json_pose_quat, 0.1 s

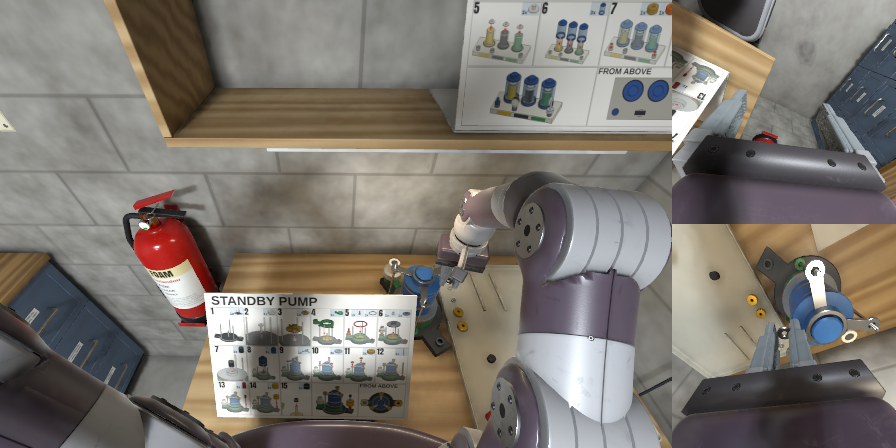R 435 -257 197, 2 -1 -100, 25 97 0, 18. L 136 387 178, 0 -1 -100, -30 95 -1, 94. Base. Camera 23 2 769, 72 1 -69, 1 -100 0
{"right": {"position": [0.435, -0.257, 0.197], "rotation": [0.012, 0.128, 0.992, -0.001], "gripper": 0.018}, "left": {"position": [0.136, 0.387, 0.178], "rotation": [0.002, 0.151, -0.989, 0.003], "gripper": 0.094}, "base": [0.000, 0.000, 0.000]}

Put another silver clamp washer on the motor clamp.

{"right": {"position": [0.431, -0.216, 0.215], "rotation": [0.006, 0.178, 0.984, 0.004], "gripper": 0.000}, "left": {"rotation": [0.001, 0.151, -0.989, 0.004]}}
